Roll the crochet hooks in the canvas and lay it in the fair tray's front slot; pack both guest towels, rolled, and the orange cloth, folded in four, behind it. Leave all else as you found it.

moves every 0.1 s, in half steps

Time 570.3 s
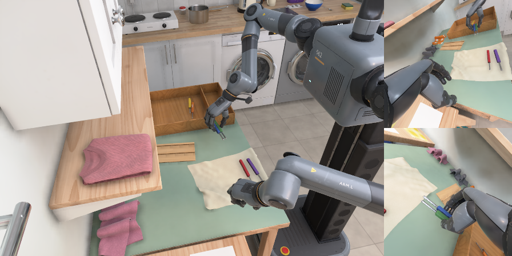C539 R520691481500600500408500461022t517528623i525567625m506566624r486565621e567601570 L534678377511599513578499437040t517481623i526425625m506425625r487460567e633629333

R531526426500502500500
R533528428
R531526428500502500500
R531528426500502500500e456552444
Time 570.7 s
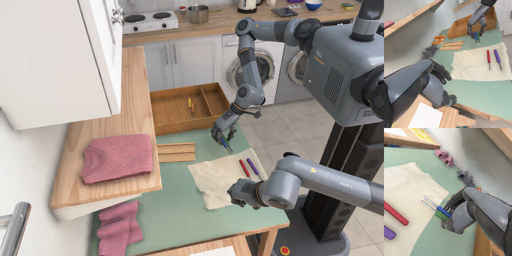C539 R527697465500600500407500462022t517528623i525567625m506566624r486565621e557613561 L534678377511599513578499437040t517481623i526425625m506425625r487460567e633629333

R531526426e459550438
R531526428500502500500e467552437
R531528428e473552436
R529524435498502500500e479546438
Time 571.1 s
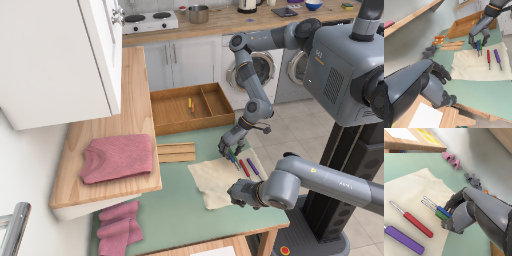C539 R533703449500600500407500463022t517528623i525567625m506566624r486565621e549624546 L534678377511599513578499437040t517481623i526425625m506425625r487460567e633629333

R524520445
R520516456500502500500
R516514462
R513512472
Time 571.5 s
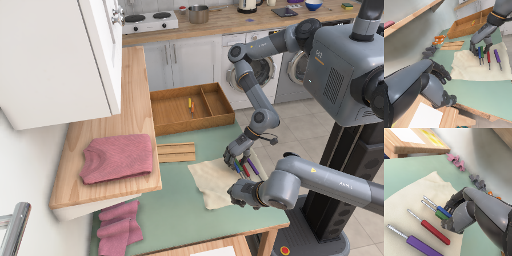C539 R537706440500600500406500465022t517528623i525567625m506566624r486565621e547632536 L534678377511599513578499437040t517481623i526425625m506425625r487460567e633629333

R510508481i500496499
R505502489i500496499
Ri500496499
Ri500496499
Ri500496499
Ri500496499m500497498
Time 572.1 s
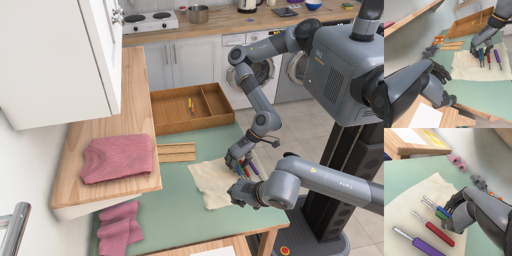C539 R538707438500600500407500465022t517528623i525567625m506566624r486565621e547634533 L534678377511599513578500437040t517481623i526425625m506425625r487460567e633629333

R500500500i500496499
R500504500i500496499
R500508500m500497499
R500510502
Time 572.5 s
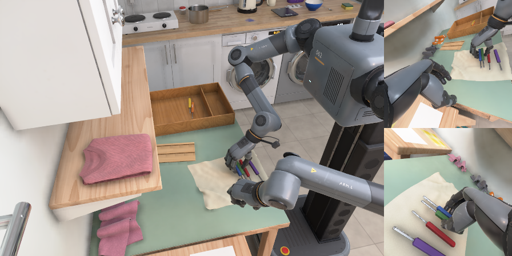C539 R538708438500600500407500464022t517528623i525567625m506566624r486565621e547634533 L534678377511599513578500437040t517481623i526425625m506425625r487460567e633629333

R500510502
R500512500
R500512500e499502494
R500510500500500502500e498500496
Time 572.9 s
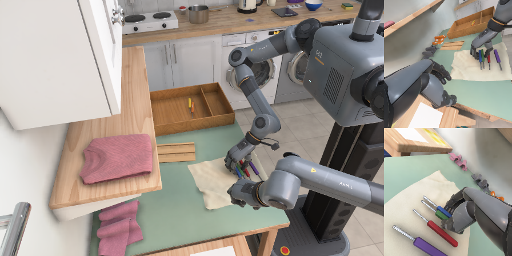C539 R538710438500600500407500464022t517528623i525567625m506566624r486565621e547635533 L534678377511599513578500437040t517481623i526425625m506425625r487460567e633629333

R500510500
R500510500
R500510500
R500508500
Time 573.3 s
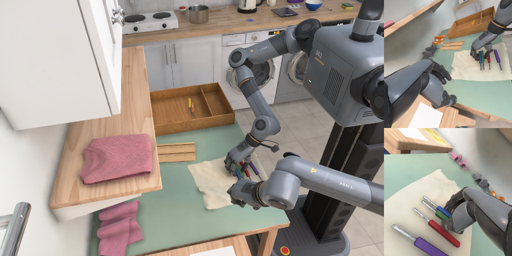C539 R538713438499600500407499465022t517528623i525567625m506566624r486565621e547636532 L534678377511599513578500437040t517481623i526425625m506425625r487460567e633629333

hold
R500502500
hold
hold
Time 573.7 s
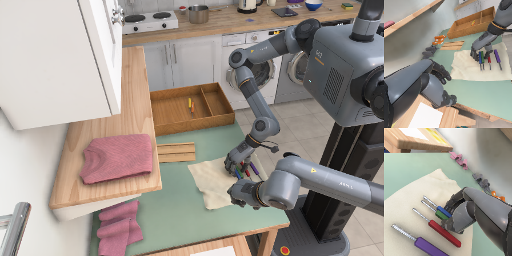C539 R538713438499600500407500464022t517528623i525567625m506566624r486565621e547636532 L534678377511599513578500437040t517481623i526425625m506425625r487460567e633629333

hold
hold
Rt501508498
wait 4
Ri500496499
hold
hold
Rr500498499
hold
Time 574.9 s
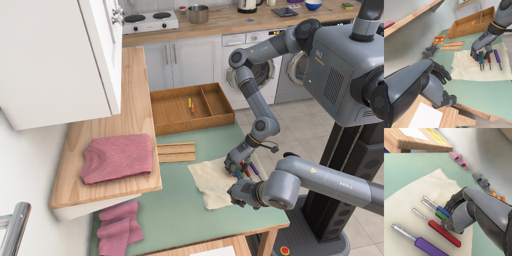C539 R538713438499600500407499464022t517528623i525567625m506566624r486564620e547636532 L534678377511599513578500437040t517481623i526425625m506425625r487460567e633629333

hold
Rr500499500
hold
Rt500507499m500498500
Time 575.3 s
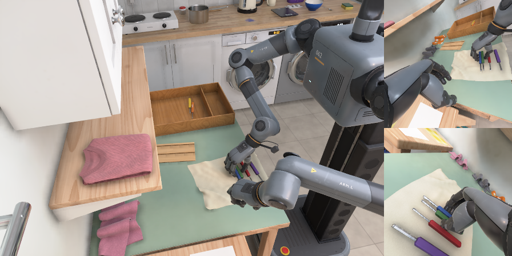C539 R538713438499600500407499464022t517528623i525567625m506566624r486565621e547636532 L534678377511599513578500437040t517481623i526425625m506425625r487460567e633629333

R498500500t500508498
R496500498t500504499i500498499m500499499r500499500
R496500498t501500500i500501500m500500499r500499500
R496498498t500499500m500501500r500501500
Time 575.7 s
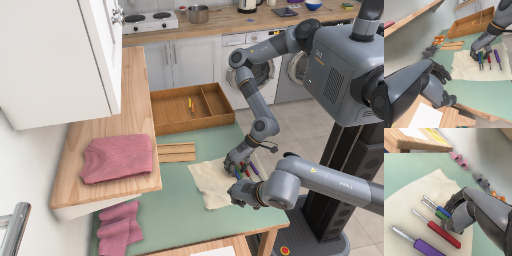C539 R537713438499600500407500464024t517527623i525568625m506566624r486565621e547636532 L534678377511599513578500437040t517481623i526425625m506425625r487460567e633629333

Rt500499500i500502500m500502500r500502500
R500500500t500498500i500502500m500503500r500503500
Rt500497500i500503500m500503500r500503500
Rr500505500
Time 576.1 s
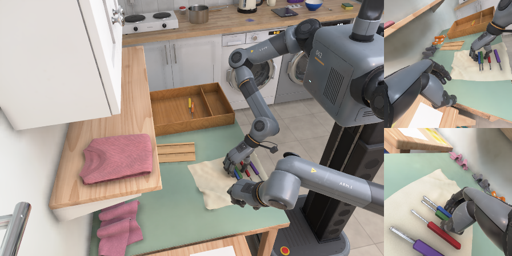C539 R537713438499600500407499464029t517524623i526571625m506570624r486568621e547636532 L534678377511599513578500437040t517481623i526425625m506425625r487460567e633629333

Rt500498500m500502500
Rt500498500
hold
hold
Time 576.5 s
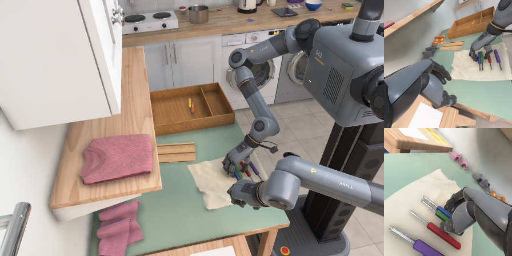C539 R537713438499600500407499464032t517522623i526571625m506571624r485571621e547636532 L534678377511599513578500437040t517481623i526425625m506425625r487460567e633629333

hold
R500498500
R500494500
R500490500m500500501
R500486500
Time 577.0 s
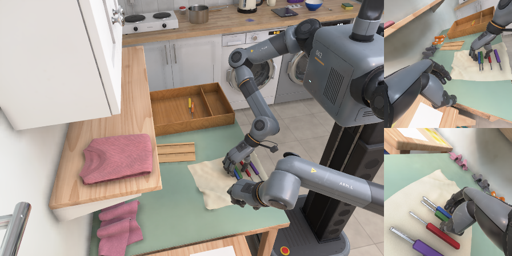C539 R537712438499600500407499464033t517522623i526571625m506571624r485571621e547636532 L534678377511599513578500437040t517481623i526425625m506425625r487460567e633629333

R500482500
R500482500m500501500r500501500
R500486502
R500488502t500497500i500503500m500503500r500503500
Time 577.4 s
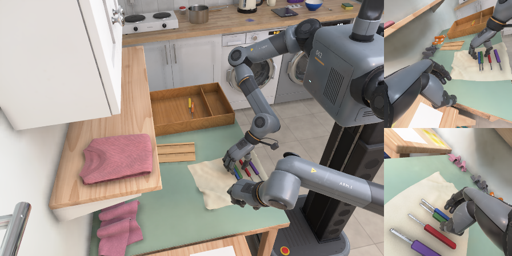C539 R537709438499600500407499464033t517522623i526571625m506572625r485572621e547634533 L534678377511599513578500437040t517481623i526425625m506425625r487460567e633629333

R500492500t500496500i500504500m500503500r500504500
R500496500500502500500t500497500i500503500r500502500
R502498500t500494500i500505500m500505500r500505500e498496496
R504500502t500498500i500502500m500502500r500502500
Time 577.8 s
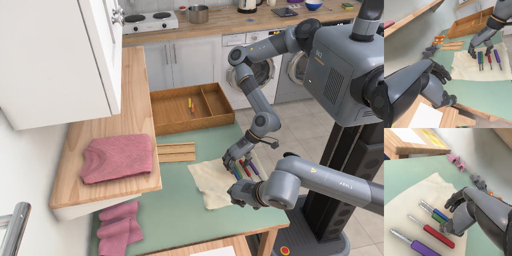C539 R537708438499600500406499465041t517518623i526576625m506576625r485576621e546634533 L534678377511599513578500437040t517481623i526425625m506425625r487460567e633629333

R504500502500502500500t500493500i501507500m500507500r499507500
R504500504t500498500i500502500m500502500r500502500
R506498503t500493500i501506500m500506500r499506500
R506500503500502500500t500498500i500501500m500501500r500502500
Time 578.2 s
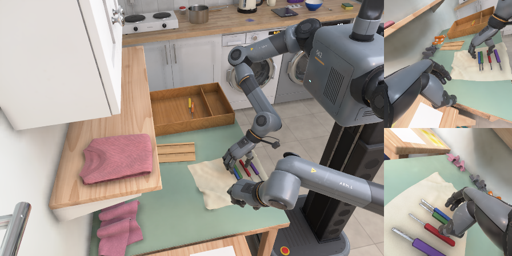C539 R538707438499600500406499466052t517513623i527581625m506581625r484581621e547634533 L534678377511599513578500437040t517481623i526425625m506425625r487460567e633629333

R508500503t500493500i501506500m500507500r499507500
R508500503t500498500i500502500m500502500r500502500
R508500503t500494500i501507500m500507500r499506500
R511500505500502500500t500498500i500502500m500502500r500501500
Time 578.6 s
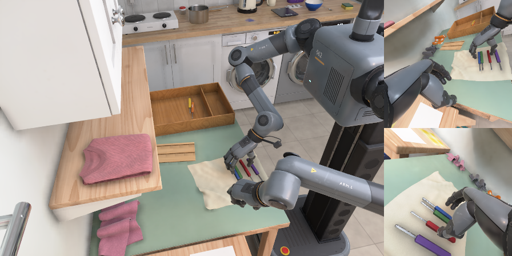C539 R540707439499600500406499467062t517508624i527586625m506586625r484586621e547635533 L534678377511599513578500437040t517481623i526425625m506425625r487460567e633629333

R511500505t500493500i501507500m500506500r499506500
R511500505500502498500t500497500i500502500m500502500r500502500
R513498505t500493500i501507500m500507500r499507500
R513498505500502500500t500497500i500502500m500503500r500503500
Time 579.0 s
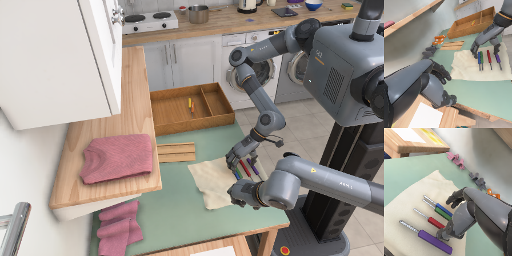C539 R542707440500600500405500468073t517502624i528592625m506592625r483592621e548635534 L534678377511599513578500437040t517481623i526425625m506425625r487460567e633629333

R511500505t500493500i501507500m500507500r499507500
R511500505t500497500i500503500m500503500r500503500
R508500503t500493500i501507500m500508500r499507500
R508500503t500497500i500503500m500504500r500503500e498498498
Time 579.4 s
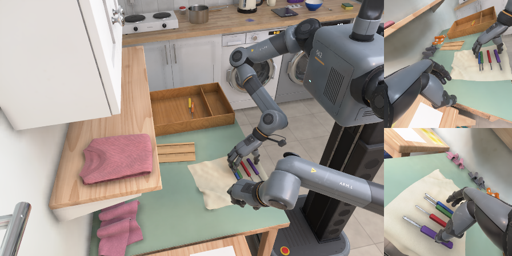C539 R544707441500600500405500469087t516495624i528599625m506598625r483598621e549636535 L534678377511599513578500437040t517481623i526425625m506425625r487460567e633629333

Rt501493499i501506499m500508500r499508500
R504500502500502500500
Rm500504499
hold
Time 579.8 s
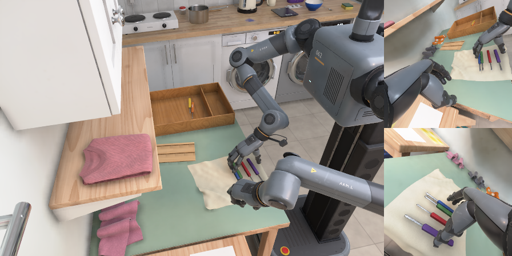C539 R546707441500600500405500470096t517489622i529605624m506606625r482606621e548636535 L534678377511599513578500437040t517481623i526425625m506425625r487460567e633629333

hold
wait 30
R500502500
R500506500
R500508500
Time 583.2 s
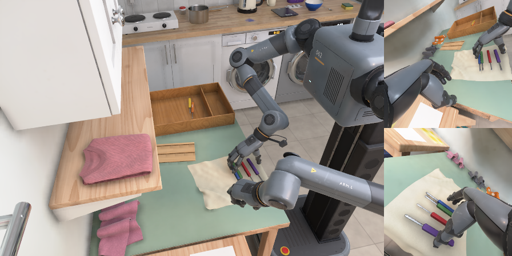C539 R545708441500600500405500470096t517488622i529605624m506606624r482606621e549636534 L534678377511599513578500437040t517481623i526425625m506425625r487460567e633629333

R498510500
R498512500
R498512498
R498510498
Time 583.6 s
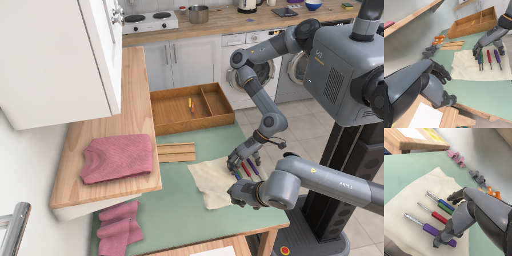C539 R545711441500600500405500470096t517488622i529605624m506606624r482606621e549637534 L534678377511599513578500437040t517481623i526425625m506425625r487460567e633629333

R498510500500498500500
R498510500
R498508500
hold
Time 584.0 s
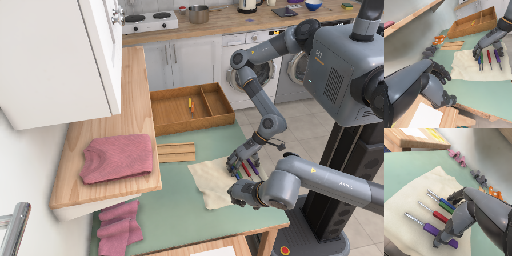C539 R545713441500600500405500469096t517488622i529605624m506606624r482606621e549638534 L534678377511599513578500437040t517481623i526425625m506425625r487460567e633629333

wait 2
R502500500t500502501i500498501m500497501r500497500
R504500500t500504501i500497501m500496500r500496500
R504500502
R504500502i500499500
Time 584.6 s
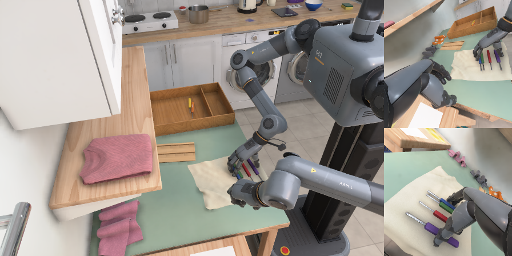C539 R545713441500600500405500469094t517491623i529602625m506603624r482602621e549638534 L534678377511599513578500437040t517481623i526425625m506425625r487460567e633629333

R504500502t500502501r500498500
R506500501t500506502i500498501m500498501r500496500
Rt500509502i500498500m500497500
R504500502t499506501i500499500m500498500r500497500
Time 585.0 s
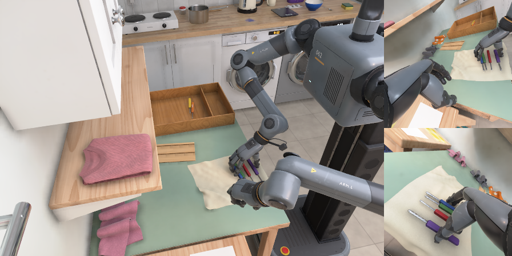C539 R546713441500600500405500469085t517497625i528598626m506601625r483599621e550639534 L534678377511599513578500437040t517481623i526425625m506425625r487460567e633629333

R504500504t499496499i500503499m500499500
R504500504t499498498i500499499m500495500r500496500
R504500502
R504500502t500502499m500495500r500496500
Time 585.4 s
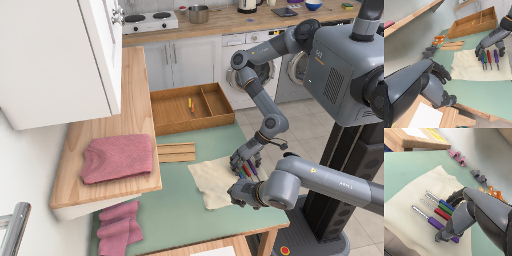C539 R547713442500600500405500469081t517498624i528596625m506596625r483595621e550639534 L534678377511599513578500437040t517481623i526425625m506425625r487460567e633629333

R504500502t500503500i500497500m500496500r500497500
R504500502t500505500i500496500m500495500r500496500
R504500502t500505500e496494496
R504500502t500505500i500497500m500495500r500496500e496494496
